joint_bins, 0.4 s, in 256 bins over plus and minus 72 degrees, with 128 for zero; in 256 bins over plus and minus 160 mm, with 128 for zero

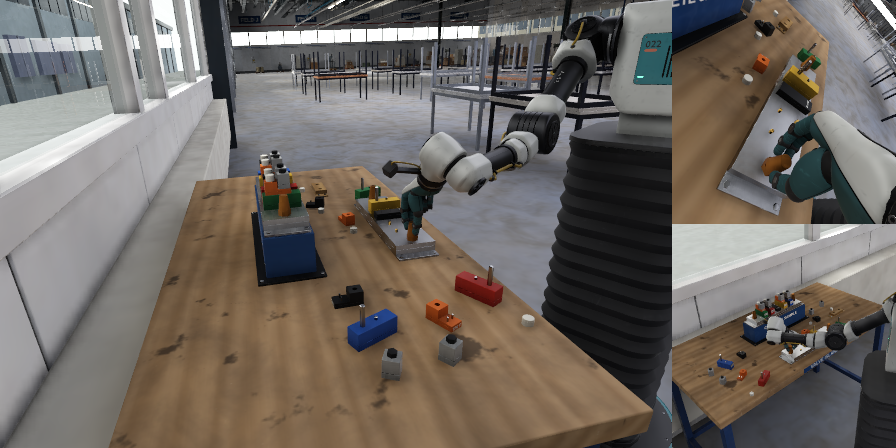R joints 49 -1 39 -33 -108 119, 543 -320 943, 0 0 -100, -54 -84 0, 18, tips 15 29 124, 24 62 125, 7 62 125, -10 43 56, -22 42 51. Torso joints 448. Base. Camera 1292 241 1327, -62 -69 -37, -73 68 -4

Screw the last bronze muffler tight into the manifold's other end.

106 127 165 118 145 75 110 128 120 128 128 137 129 128 135 128 128 127 133 128 126 131 128 128 128 128
